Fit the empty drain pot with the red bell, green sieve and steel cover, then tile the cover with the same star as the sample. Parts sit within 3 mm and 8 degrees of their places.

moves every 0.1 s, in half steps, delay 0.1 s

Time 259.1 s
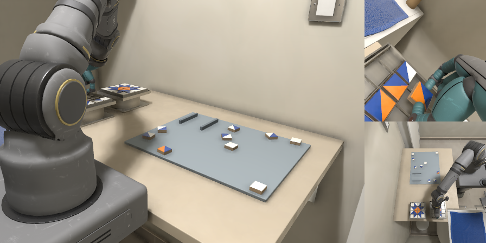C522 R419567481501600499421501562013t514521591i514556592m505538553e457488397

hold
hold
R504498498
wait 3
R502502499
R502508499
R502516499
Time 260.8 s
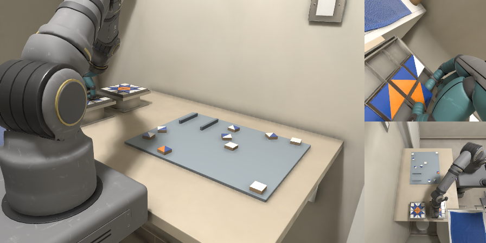C522 R419572481500600500421501562013t514521591i515556592m505538553e458490399

Rt500497500i500502500
Rt500497500i500502500
Rt499496500i499505500m500500501
Rt500498500m500499504
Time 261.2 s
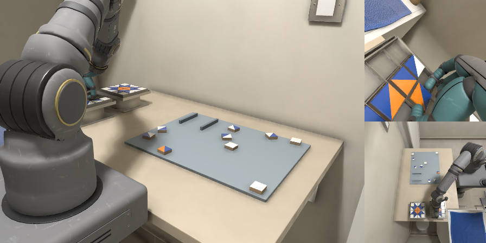C522 R419572481500600500421501562017t514518591i515558592m505538553e458490399

Rm500500505
Rm500500505
Rm500500505
hold
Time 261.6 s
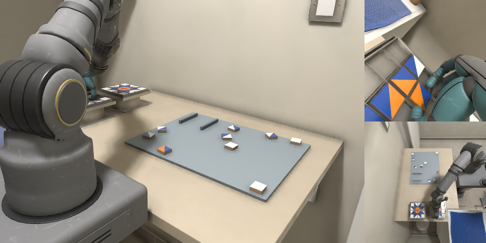C522 R419572481500600500421501562021t514517591i514562592m505537559e458490399

Rm500500503
hold
Rm500500501
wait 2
R504486498
R511476495t500499500i500501500e497488488
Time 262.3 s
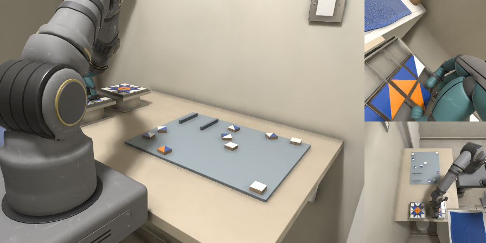C522 R419572481500600499421501562020t514517591i514562592m505537562e458490399

R534472488e509480479
R562476478e522476471
R592482466501502502500
R611488455501504502500
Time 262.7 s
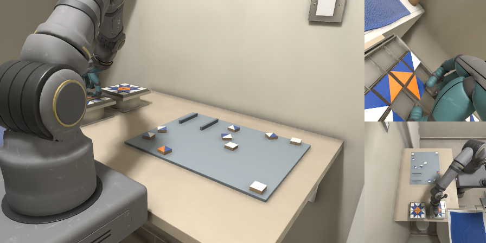C522 R425568479500600500422500562022t514516591i514563592m505537562e459487396

R621492442500504500500
R623496435500504500500
R619500428500504500500
R615502423500504500500
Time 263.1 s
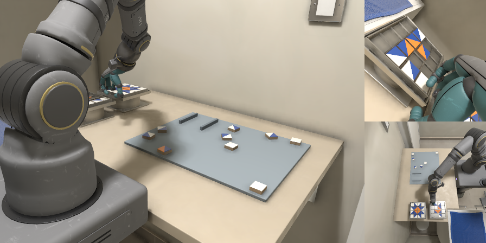C522 R445567469500600501423500564022t514516591i514563592m505537562e467482387

R611504414498504501500
R607506409497504499500
R600508403498506501500
R594510398
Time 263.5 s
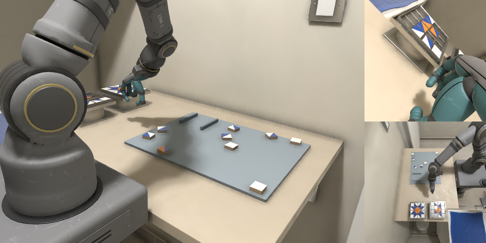C522 R463568454500600500425500566022t514516591i514563592m505537562e473478377

R587512392500504500500
R580514386499504498500
R572518383499504498500
R564520384498504501500
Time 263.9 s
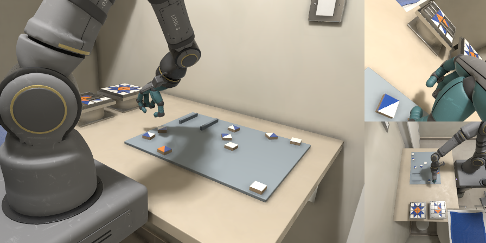C522 R478570436500600501427500568022t514516591i514563592m505537562e474474366

R554524392498504501500
R543528406498504501500
R529530429
R519530453
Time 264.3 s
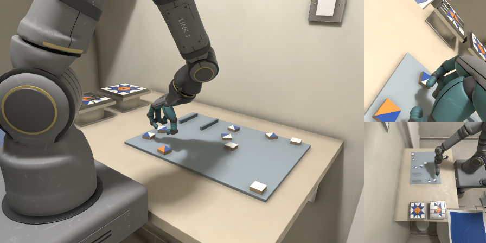C522 R486574418500600501428499570022t514516591i514563592m505537562e473472359

R511520474
hold
hold
hold
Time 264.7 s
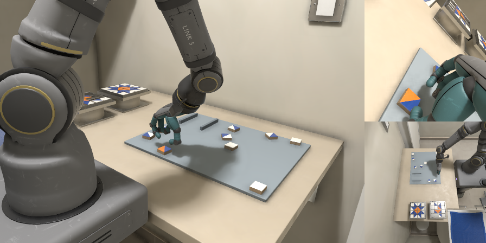C522 R488578413500600500428500570022t514516591i514563592m505537562e474473358

R501500502
hold
R501504502
R501514502500498500500
R501522502
R501530502
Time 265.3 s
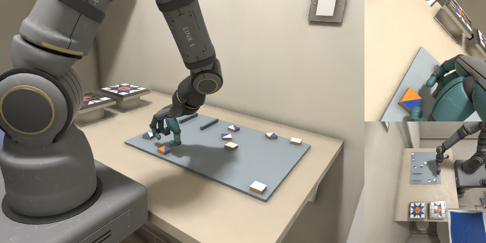C522 R488579414500600500428500570022t514516591i514563592m505537562e475473358

R500530500500498500500e520512511
R500526500
R500518500
hold
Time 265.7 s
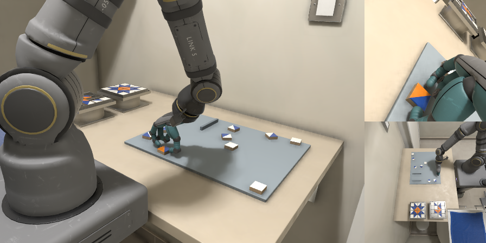C522 R488584414500600500427500569022t514516591i514563592m505537562e479475359

hold
hold
Rt500506500i500494500
Rt501511500i501494500
hold
